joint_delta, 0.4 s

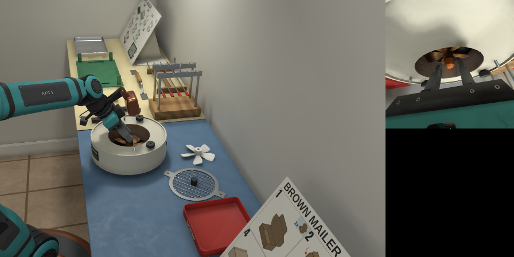R joints -65 -27 134 -33 51 62, 314 322 87, 55 19 -81, -33 94 0, 40. Camera 504 -803 837, 2 85 -53, 100 2 8

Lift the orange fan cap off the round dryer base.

R501501507497492505500
